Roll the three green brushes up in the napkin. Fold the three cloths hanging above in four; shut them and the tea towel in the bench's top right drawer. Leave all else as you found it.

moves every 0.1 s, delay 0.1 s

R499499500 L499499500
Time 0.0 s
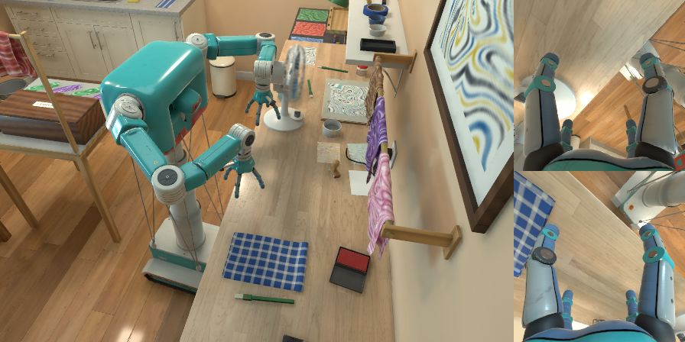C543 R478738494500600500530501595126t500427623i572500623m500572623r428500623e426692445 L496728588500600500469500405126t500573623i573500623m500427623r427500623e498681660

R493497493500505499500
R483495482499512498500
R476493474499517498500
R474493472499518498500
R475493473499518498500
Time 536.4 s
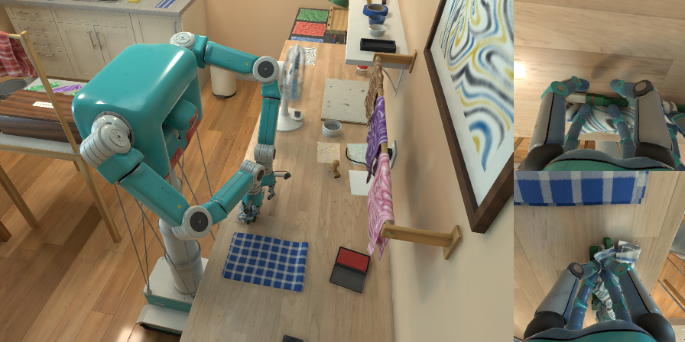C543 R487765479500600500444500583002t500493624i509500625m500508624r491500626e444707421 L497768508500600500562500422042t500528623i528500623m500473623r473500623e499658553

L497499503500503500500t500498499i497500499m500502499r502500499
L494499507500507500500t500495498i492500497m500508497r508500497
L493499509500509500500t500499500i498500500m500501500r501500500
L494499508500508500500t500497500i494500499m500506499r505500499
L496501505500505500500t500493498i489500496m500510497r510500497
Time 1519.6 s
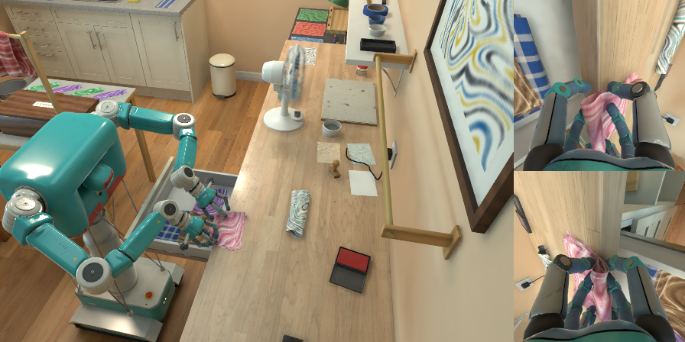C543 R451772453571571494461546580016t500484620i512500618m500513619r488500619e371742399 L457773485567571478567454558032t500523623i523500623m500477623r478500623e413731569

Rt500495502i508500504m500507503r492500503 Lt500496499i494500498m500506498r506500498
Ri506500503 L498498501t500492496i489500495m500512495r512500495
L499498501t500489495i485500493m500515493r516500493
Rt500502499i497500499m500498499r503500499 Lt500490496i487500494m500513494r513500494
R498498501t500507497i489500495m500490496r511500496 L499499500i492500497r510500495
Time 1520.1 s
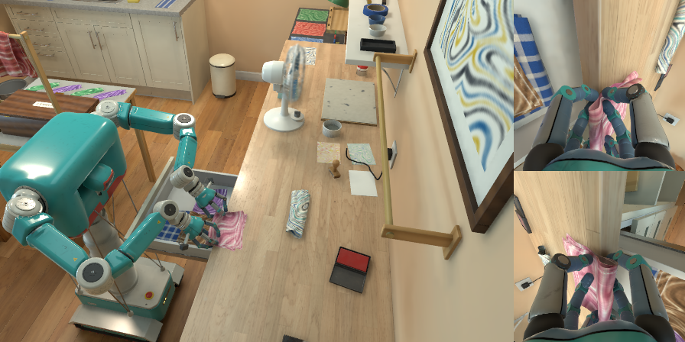C543 R452772453571571494461546580028t500479623i521500623m500520623r480500623e371742399 L457773485567571478567454558011t500514619i509500617m500490618r488500619e413731569

Rt500512495i482500491m500483492r517500492 Li495500498m500507497
Rt500511495i484500492m500484492r516500492 Lt500496499i497500500m500504499r507500497
R499499500i489500495 Li497500499r508500497
Rt500507497m500490495r510500495 L498500500t500494498i494500497m500507497r511500495
R498500500 L498499500t500493497i492500496m500509496r512500494
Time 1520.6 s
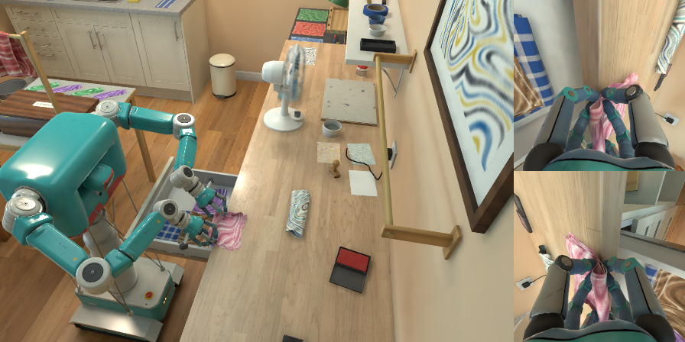C543 R451772453571570494461546580010t500487620i509500618m500510619r489500619e371742399 L457773485567571478567454558009t500513620i509500619m500490619r488500620e413731569

R496496500 L497495501t500492496i491500495m500510495r514500493
R494493500t500508497i491500495m500490495r511500495 L495492501t500491496m500510494
R496494501 L496493501i491500495
R498496500m500490495 Lm500510494r514500492
R499498500t500508496i491500495r512500494
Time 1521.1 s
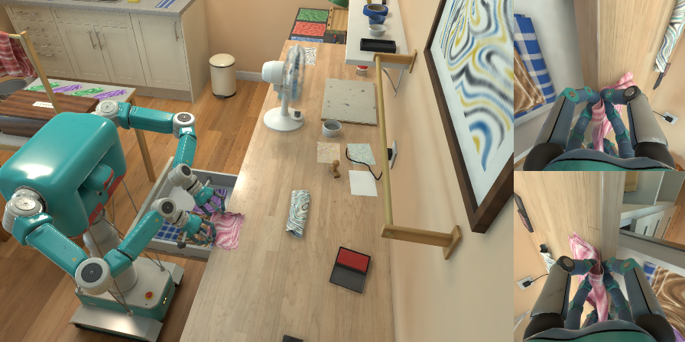C543 R450770453571571494461546580008t500488620i508500618m500509619r490500619e371741398 L455771485567571478567454558005t500511620i507500618m500492619r489500620e413730569

hold
Rt500508496m500490494 Lt500492496r515500492
hold
Li491500495
Ri490500495
hold
Rm500489494r513500493 L499498500
R499495500500500501500t500509496 L499495500500500501500
R499491500501500502500 L499491500500500502500
R499489501501500502500 L499489501501500502500
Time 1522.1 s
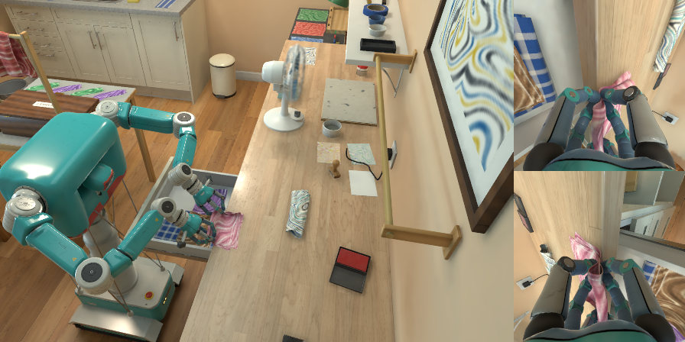C543 R450769453570571494460545580007t500488621i507500619m500508619r490500620e371741398 L455770485566571478568455558005t500511620i507500618m500493619r489500621e413729569

R499488501500500502500t500509495i490500494 L498488501501500502500
R498486500500500503500i489500494m500489493r514500492 L498487501500500503500
R497485500501500504500 L497485501500500504500
R497485500501500505500 L497484501501500505500
R497485501501500505500 L496485500501500505500
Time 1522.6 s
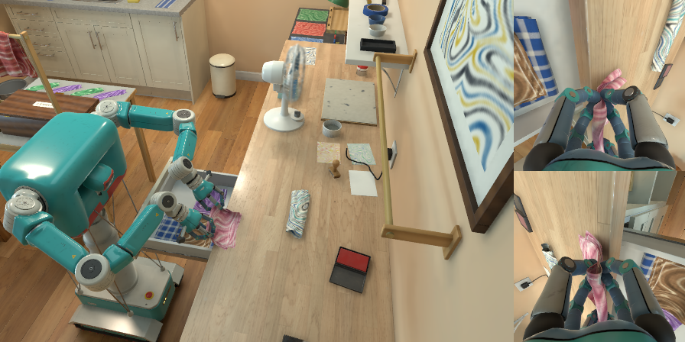C543 R449763454565575495458542580007t500488621i507500619m500508619r490500620e373737398 L454764486562575479570458558005t500511620i507500618m500493619r489500621e413725569

R496485501501500505500 L496485501501500504500
R496485501501500504500 L496484501501500504500
R496484501501500504500 L496484501501500505500
R496484502501500505500 L495485501501500505500
R495486503501500504500 L495485502501500504500
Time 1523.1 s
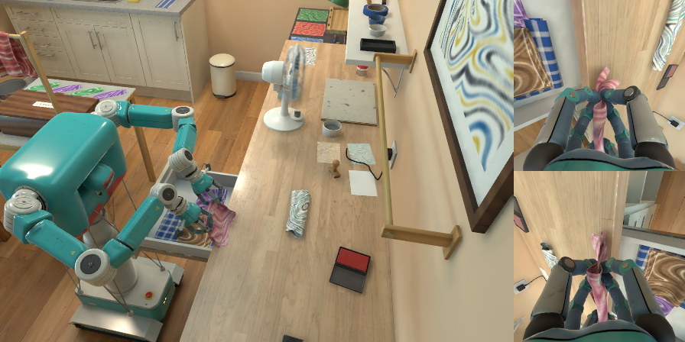C543 R447755454559581497454536581007t500488621i507500619m500508619r490500620e375732400 L453757486555581480574464557005t500511620i507500618m500493619r489500621e414721568

R493486503501500503500 L494486503501500503500
R493486503500500503500 L493487504500501502500
R493486504500500503500 L493486504500501502500
R493487504501500503500 L493486504501500503500
R493487504501500503500 L493487503501500503500
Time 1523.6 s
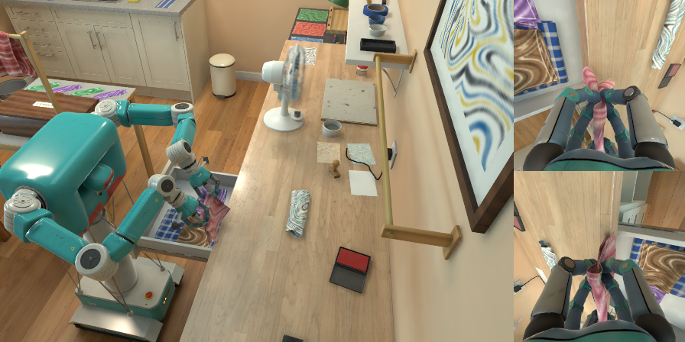C543 R444749456554584498452533581007t500488621i507500619m500508619r490500620e376727401 L450750488550584481576467556005t500511620i507500618m500493619r489500621e414717569

R492489504500500503500 L493489504501500503500
R492490506500500502500 L492490506500500503500
R491493507501500502500 L491493507500500502500
R491496508501500502500 L490497508500500502500
R490499509 L491500509
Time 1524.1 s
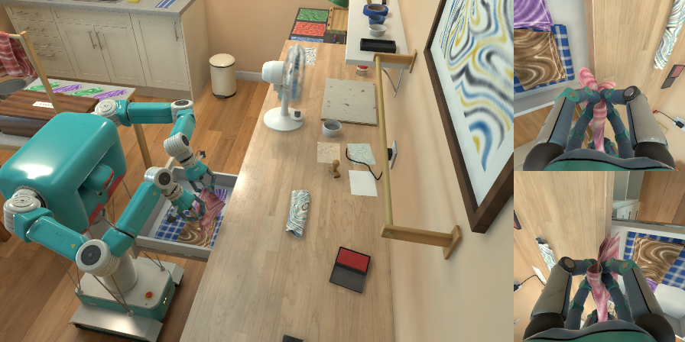C543 R440745459550587499451529582007t500488621i507500619m500508619r490500620e377724403 L446746490546587482578470556005t500511620i507500618m500493619r489500621e414714571

R490501510500500501500 L490501510501500501500e500497510
R490503509500500502500 L489502510501500502500e500498509
R489503509 L490502509
R490505509500500501500 L491505509
R491506508 L491506509500500501500
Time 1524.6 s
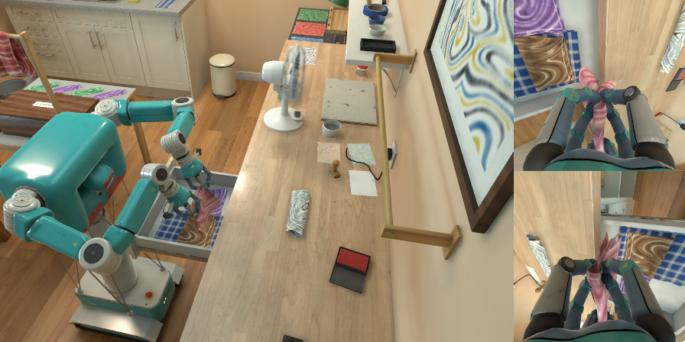C543 R435746464547588499450528582007t500488621i507500619m500508619r490500620e378725405 L441747495544588482578472556005t500511620i507500618m500493619r489500621e414714576

R491507508 L491507508
R491507507 L491508507
R491508507501500501500 L491508507
R491508508 L491508507
R491508508 L491508507
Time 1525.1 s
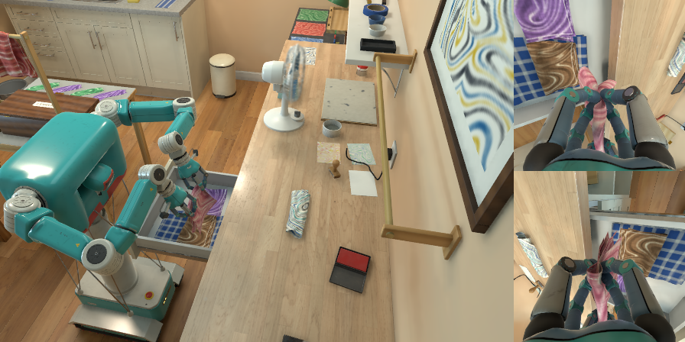C543 R431751467546589500450527582007t500488621i507500619m500508619r490500620e378728406 L436752499543588482579473556005t500511620i507500618m500493619r489500621e414717580

R491508508 L491508508
R491508507 L491508508501500501500
R491507507 L491508508
R491507507 L491508507
R491508508 L491508507
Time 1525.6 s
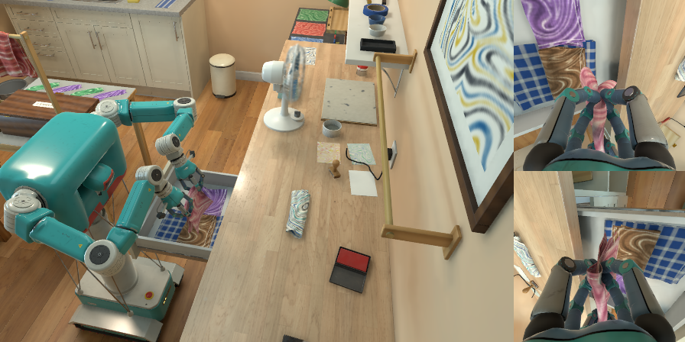C543 R426756471546589500450527582007t500488621i507500619m500508619r490500620e379731407 L432757503542589483579473555005t500511620i507500618m500493619r489500621e413720584

R491509507500500501500 L492508507
R492509506 L492509506
R492509505 L492510505500500501500
R492510504 L492510504
R493510504 L493510503
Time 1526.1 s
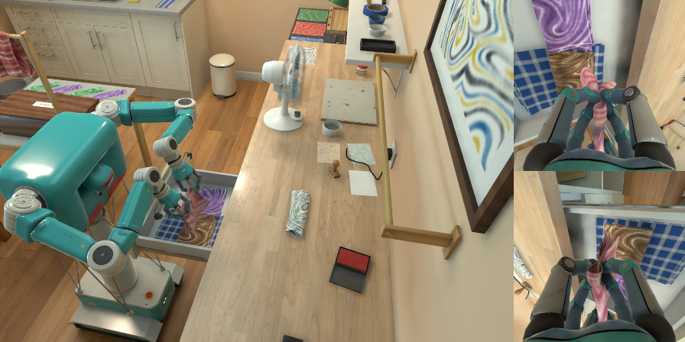C543 R422762475545589499450526582007t500488621i507500619m500508619r490500620e379735409 L428763507542589483579474555005t500511620i507500618m500493619r489500621e413723587

R493511503500500501500 L493511503
R493511503 L493511503500500501500
R493511503 L493511503
R493510503 L494511503
R493510502500500501500 L494510502
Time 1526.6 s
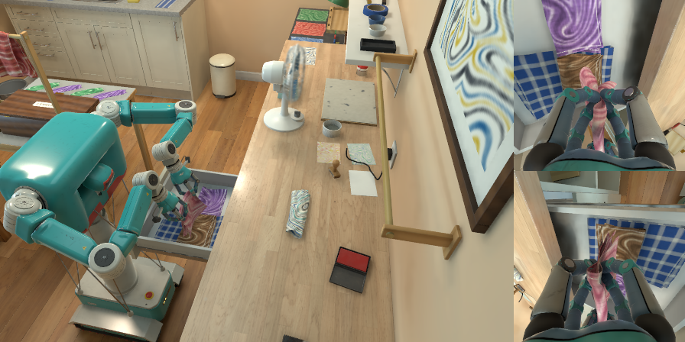C543 R419768476545589499449526582007t500488621i507500619m500508619r490500620e378739409 L425769508541590483579475556005t500511620i507500618m500493619r489500621e412727589

R496506501 L495506502
hold
hold
hold
hold
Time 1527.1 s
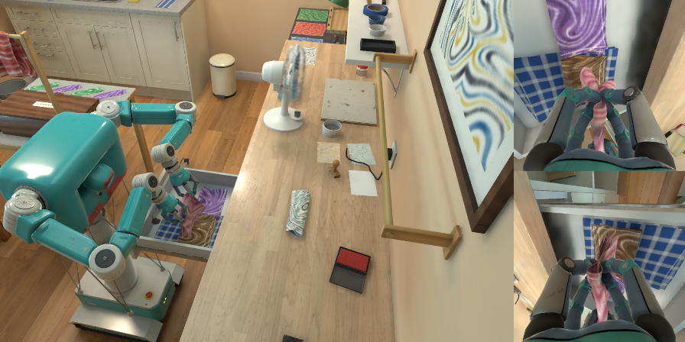C543 R418771477544590499449525582007t500488621i507500619m500508619r490500620e377740409 L423772509541590483579475556005t500511620i507500618m500493619r489500621e412729590

hold
hold
hold
hold
hold
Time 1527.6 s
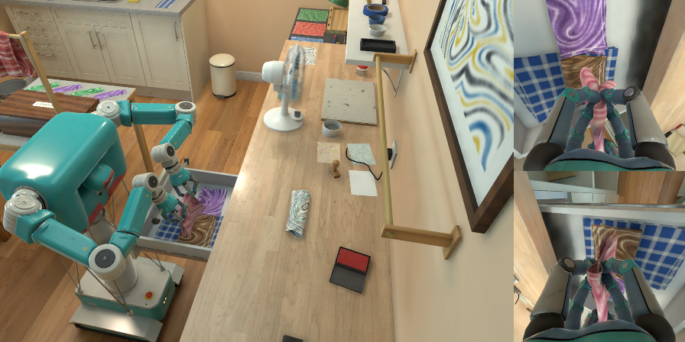C543 R418771477544590499449525582007t500488621i507500619m500508619r490500620e377740410 L423772509541590483579475556005t500511620i507500618m500493619r489500621e412729590

hold
hold
R500501500 L501501499
R502504500500500499500 L503504499
R503505499 L503505499500500499500
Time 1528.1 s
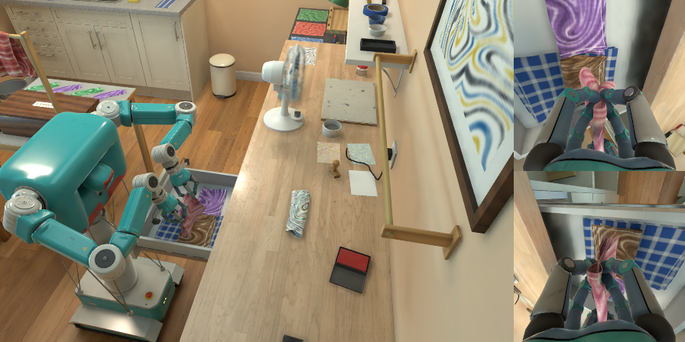C543 R418772477544590499449526582007t500488621i507500619m500508619r490500620e377740409 L424773508541590483579474556005t500511620i507500618m500493619r489500621e412729589

R503504499500500499500 L503504500
R502504499 L502504500
R502505500500500499500 L502505500500500499500
R502505500 L501505500
R501505500500500499500 L501505500
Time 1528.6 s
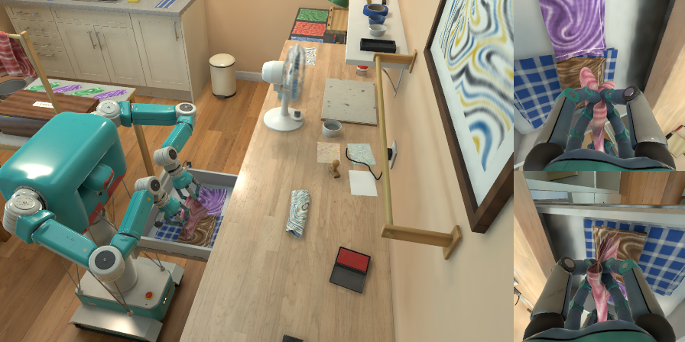C543 R420775476545589499450527582007t500488621i507500619m500508619r490500620e377742409 L426776508542589483579473556005t500511620i507500618m500493619r489500621e411731589

R500504500 L501505500499500499500
R499504500500500499500 L500505500
R499505500 L499504500500500499500
R499505500500500499500 L499504500
R498505500 L498505501
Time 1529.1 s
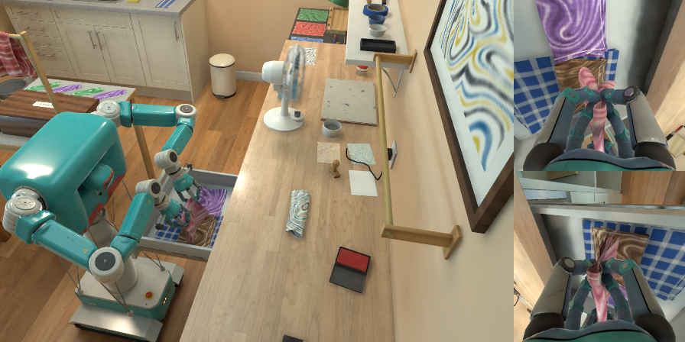C543 R421778476547589499450527582007t500488621i507500619m500508619r490500620e376744409 L426779508543588482578473556005t500511620i507500618m500493619r489500621e411733590

R497504501 L497505501
R496504501 L496505501
R495504501 L495504501
R495504501 L495504501
R494504502 L495504501
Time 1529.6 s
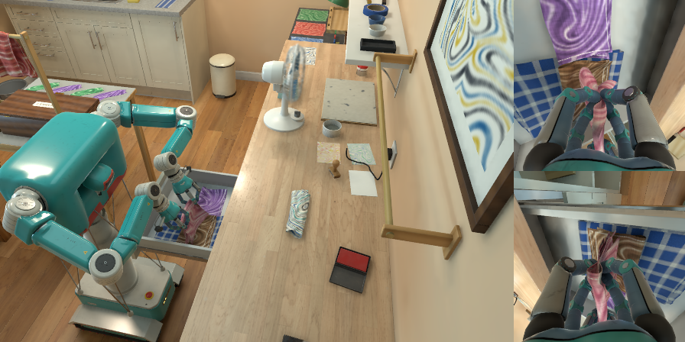C543 R419781476547588499450527582007t500488621i507500619m500508619r490500620e375746409 L425782508543588482578473556005t500511620i507500618m500493619r489500621e410735590

R494504502 L494504501
R493503501 L493503502
R493503501 L493503502
R493503501 L493503502
R492503502 L492503501
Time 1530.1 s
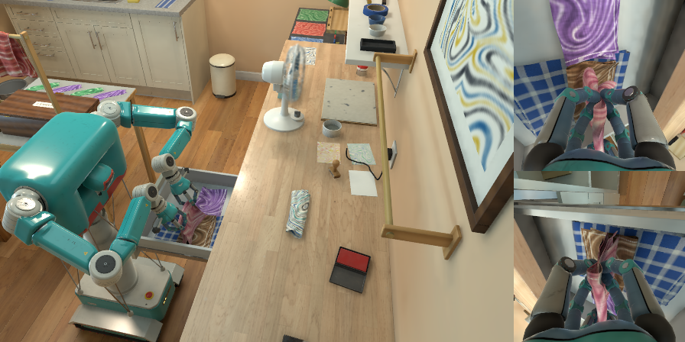C543 R416784477547588499450527582007t500488621i507500619m500508619r490500620e374748409 L422785509543588482578473556005t500511620i507500618m500493619r489500621e410737590

R492502502500500501500 L492502501500500501500
R493502501 L492502501
R493503501 L493503502
R492503501 L493503502
R492503502 L492503502
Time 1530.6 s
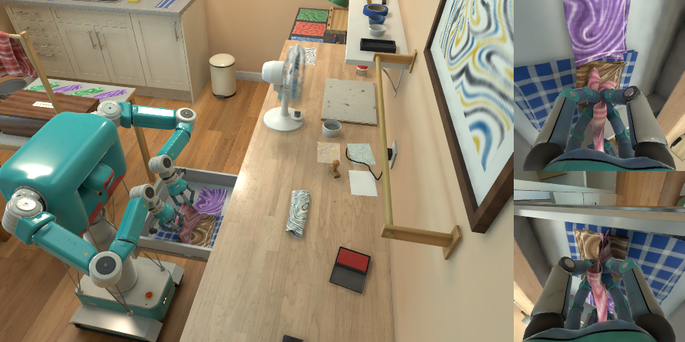C543 R412786478546589499450527582007t500488621i507500619m500508619r490500620e373749409 L418787510543589482579473556005t500511620i507500618m500493619r489500621e410738590

R493503502500500501500 L492504501501500501500
R493504502501500502500 L493504501
R492504502 L493504501500500501500
R492504502500500501500 L492504502500500502500
R492504501500500501500 L493504502
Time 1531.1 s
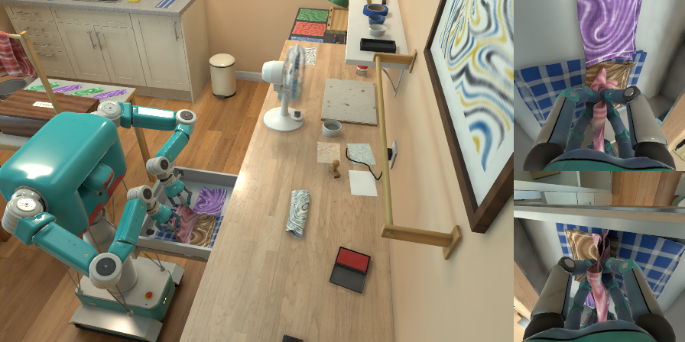C543 R409789478544590500449525582007t500488621i507500619m500508619r490500620e373751409 L414790510541590483579474556005t500511620i507500618m500493619r489500621e409740590

R493505501500500502500 L493505501500500501500
R493505501 L493505501500500501500
R493504502500500501500 L493504502500500502500
R492504502501500501500 L492504502
R493504501501500502500 L493505502501500501500
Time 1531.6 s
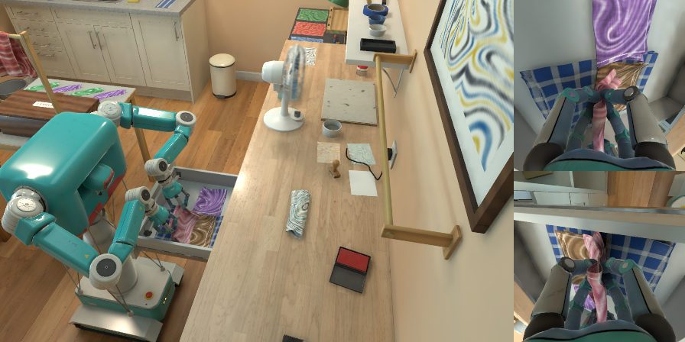C543 R405792479542591500449524582007t500488621i507500619m500508619r490500620e372753409 L411793511538591483580477556005t500511620i507500618m500493619r489500621e408743590

R493505501 L493505501501500502500
R493505501500500502500 L493505501
R493505502500499502500 L493505501500500502500
R493505501501500502500 L493505502500500502500
R493505501501500502500 L493505502501500503500
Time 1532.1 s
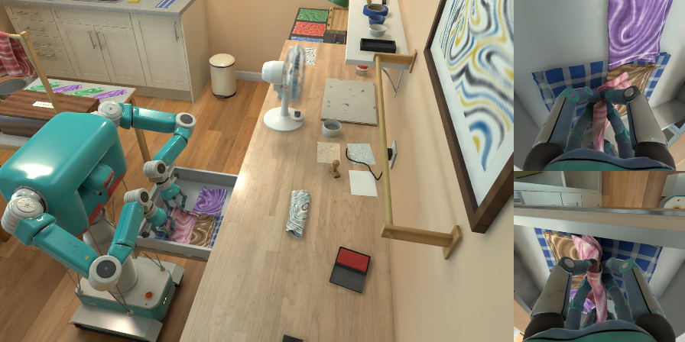C543 R402795480539592501447521582007t500488621i507500619m500508619r490500620e370756409 L407796512535592484580479555005t500511620i507500618m500493619r489500621e408745590

R493505501500500503500 L493505501
R494505502500500503500 L494504501501500503500
R494504501501500503500 L494504501500500503500
R494503501501500503500e496507500 L494504501500500503500
R494503501501500503500 L494504501501500503500
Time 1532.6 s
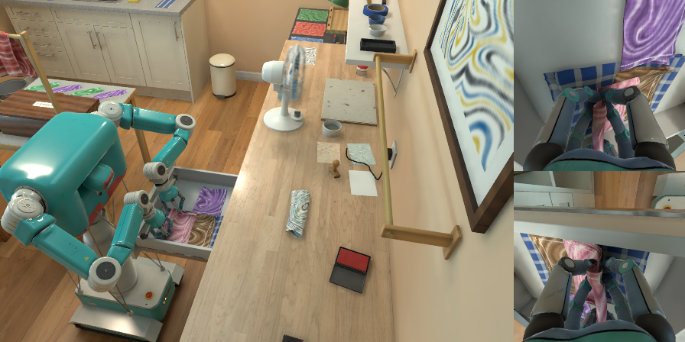C543 R398799480534594502447518583007t500488621i507500619m500508619r490500620e369758409 L404800512531594485581482555005t500511620i507500618m500493619r489500621e407747590

hold
R499500501500500501500 L499500501500500501500
L499499501
R499498500
hold
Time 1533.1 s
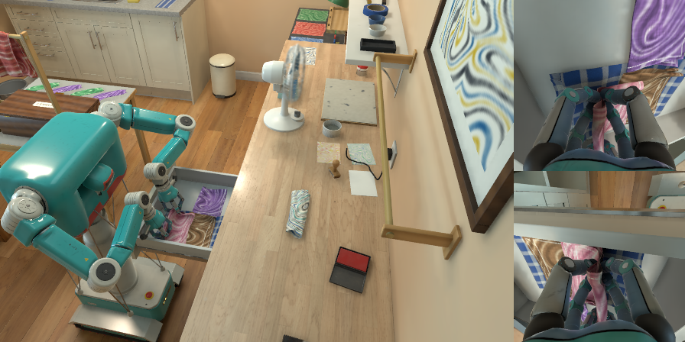C543 R397800481531595502446516583007t500488621i507500619m500508619r490500620e368760410 L403801513528595485582484555005t500511620i507500618m500493619r489500621e406748591

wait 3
Rm500489494r514500493 Li491500495m500510495
Rt500506497i494500497m500493497r509500496 Lt500495498i495500498m500506498r510500495
Rt500499500i503500501m500502501r499500500 Lt500502501i504500502m500496502r500500499
R498499501500500501500t500494502i510500504m500509503r493500502 L498498500500500501500t500507503i510500505m500490504r494500502
R496499501501500502500t500493502i512500504m500511503r491500502 L496498501501500502500t500509502i512500504m500488504r491500502
R496499501501500503500t500494502i511500503m500510503r492500502 L496499501501500503500t500507502m500490503
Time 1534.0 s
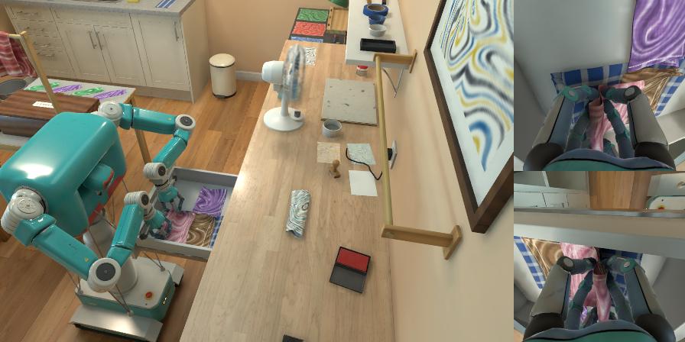C543 R397800481530595502446515583015t500485622i513500621m500513621r486500622e368759410 L402801513527595486582485555014t500515622i513500622m500487622r487500622e406748591

R496498501501500503500t500496501m500506501 L495499501501500503500t500504500i506500501m500494501r494500501
R495498501500500503500t500498500i503500500 L495499501500500503500
R495499501500500503500t500498500i502500500m500502500r497500500 L495498501500500504500t500502500i503500500m500498500r498500500
R495499501501500504500m500502500r498500500 L496498501501500504500
R496499501501500504500t500497500i502500500m500503500r497500500 L496499501501500503500t500502500i503500500m500498500r498500500
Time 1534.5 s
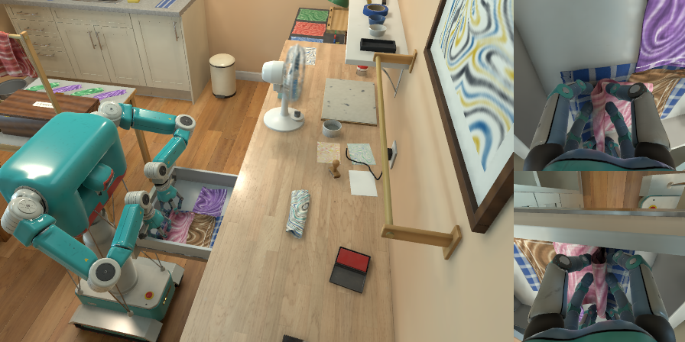C543 R394800481525597504445511583028t500479623i521500623m500521623r479500623e368760410 L400801513521597487583490555029t500521623i521500623m500479623r479500623e406748591

R496499501501500503500t500498500m500502500 L496499500501500503500t500502500i502500500m500498500r498500500
R496498501501500503500t500498500i502500500m500502500r498500500 L495498501500500503500t500502500i502500500m500498500r498500500
R496493500501500503500 L496493501500500503500
R497489500500500504500m500501500r499500500 L497489501501500504500t500501500m500499500r499500500
R498487501500500505500i501500500 L498487500501500505500m500499500r499500500
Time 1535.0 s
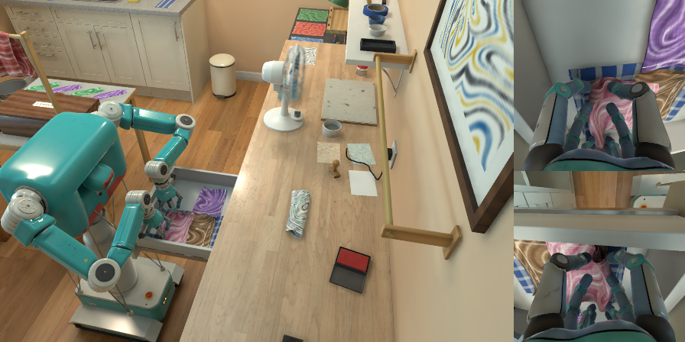C543 R392798482518598505445506583034t500476623i523500623m500524623r476500623e368760410 L398799514515598488583494555033t500524623i524500623m500477623r477500623e407747591

R498486501501500505500e508487499 L498486500501500505500
R498478500e513474495 L498478500
R499469500e516464495 L499469500
R499465500e514467498 L499465500
R499465500e512468500 L499465501
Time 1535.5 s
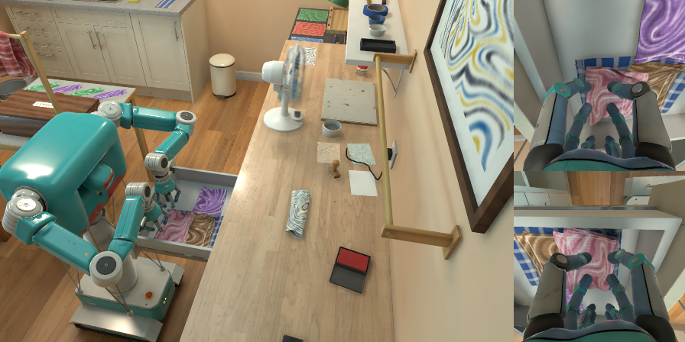C543 R392787482513599506445502583034t500476623i524500623m500524623r476500623e374750409 L398788514510599489584498555035t500524623i524500623m500476623r476500623e409742590

R499465500e511466500 L499464500
R500467500e509465499 L499467500
R499478500e505478499 L499479500
L499492500
hold
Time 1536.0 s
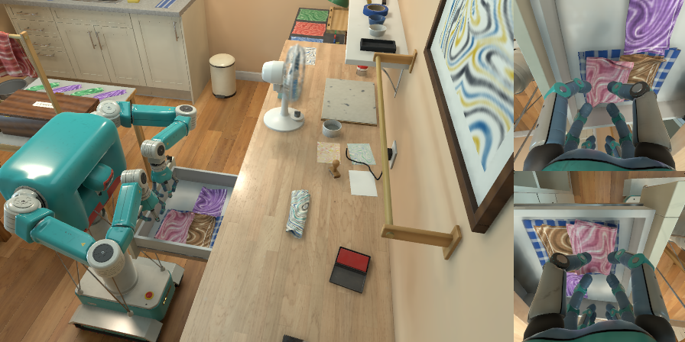C543 R392772482513599506445502583034t500476623i524500623m500524623r476500623e379733408 L397774514510599489584498555035t500524623i524500623m500476623r476500623e411732589

hold
R499498501
R499496501e500496500 Le499499501
R500493500e499492498 L500500500
R500490500e499488499 Le498496502
R499487500e499486499 Le497495502
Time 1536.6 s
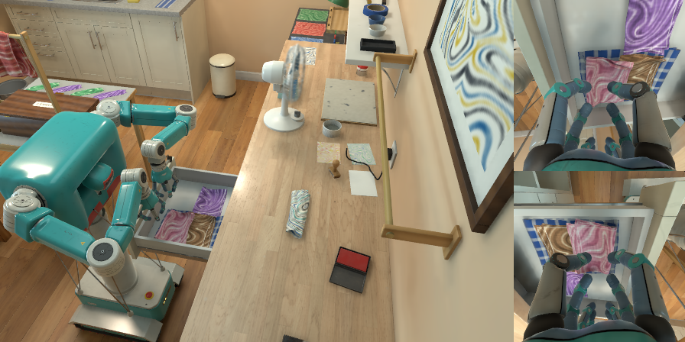C543 R392771482513599506445502583034t500476623i524500623m500524623r476500623e379732408 L398774514510599489584498555035t500524623i524500623m500476623r476500623e411732589

R499484500e499483500 Le497494502
R499482500e499481499 Le496493502
R499481500e499479500 Le496492502
R499479500e499478500 Le495492502
R499478500e499478500 Le495492502
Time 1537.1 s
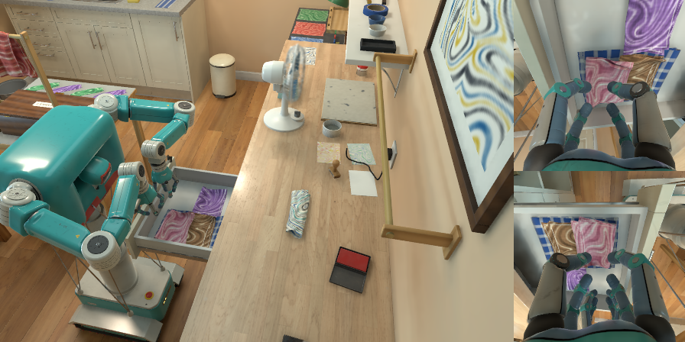C543 R392763482513599506445502583034t500476623i524500623m500524623r476500623e378722408 L398774514510599489584498555035t500524623i524500623m500476623r476500623e409728590

R500478500e499478500 Le495491502
R499478500e499478500 Le495491502
R499478501e499478500 Le495490502
R499479501e499478500 Le495490502
R499480500e499479500 Le495490501
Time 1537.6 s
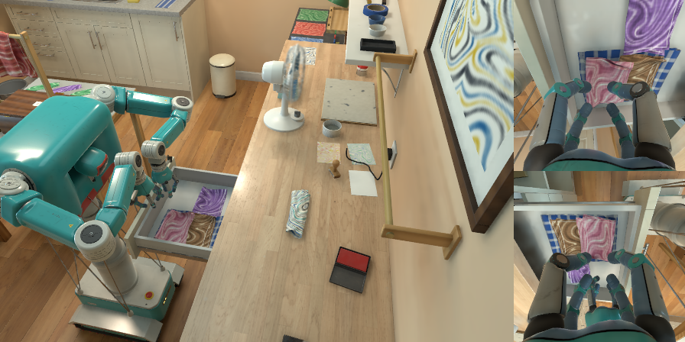C543 R392752482513599506445502583034t500476623i524500623m500524623r476500623e378710408 L398774514510599489584498555035t500524623i524500623m500476623r476500623e407723591

R499482500e499481499 Le495491501
R499485500e499485500 Le496493501
R499487500e500487500 L499498501e497494501
R499489500e500490500 Le498495501
R499492500e500493500
